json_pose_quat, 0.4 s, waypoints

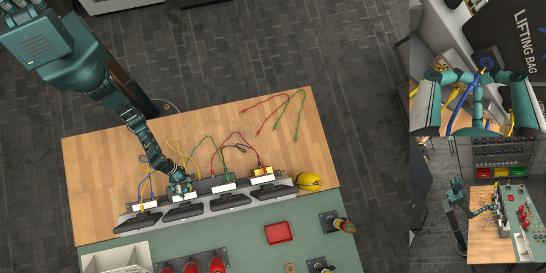R 601 -59 256, 78 -39 -49, -16 -88 44, 15, tips 0 -17 136, 10 6 135, -15 9 136. Base. Camera 571 113 1482, -11 9 -99, 62 78 0
{"arm": {"position": [0.601, -0.059, 0.256], "rotation": [0.239, 0.863, 0.030, 0.445], "gripper": 0.015, "thumb": [0.000, -0.017, 0.136], "index": [0.010, 0.006, 0.135], "middle": [-0.015, 0.009, 0.136]}, "base": [0.000, 0.000, 0.000]}

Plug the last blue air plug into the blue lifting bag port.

{"arm": {"position": [0.602, -0.057, 0.253], "rotation": [0.236, 0.865, 0.032, 0.442], "gripper": 0.001, "thumb": [0.000, -0.005, 0.127], "index": [0.007, 0.006, 0.135], "middle": [-0.002, -0.002, 0.122]}}
